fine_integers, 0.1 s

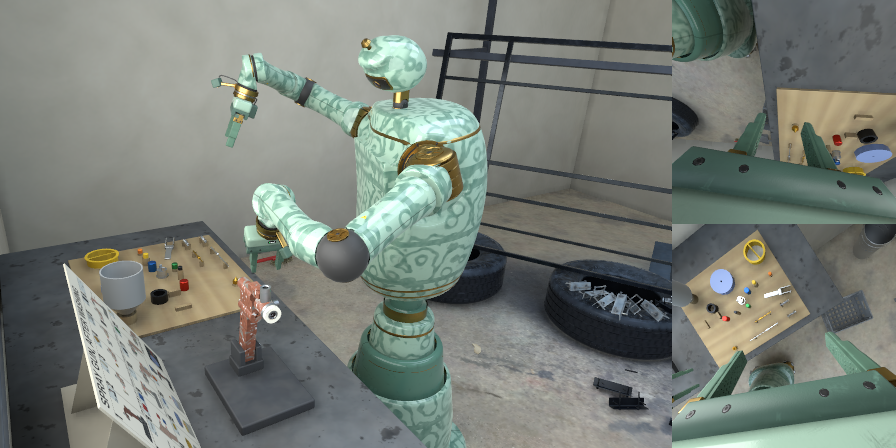R 469 -304 354, 35 0 -94, -1 -100 0, 110. L 403 73 126, 6 -38 -92, 99 13 1, 50. Base. Camera 508 1232 708, -21 -90 -37, -98 22 4
46852,-30429,35447,30908,-152,5580,11000,40275,7286,12623,18572,21178,-3674,5023,0,0,0

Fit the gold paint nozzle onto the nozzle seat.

46836,-30418,35447,30922,-147,5583,11000,41931,2720,11275,20005,20953,-2599,5023,-1,-2,-4
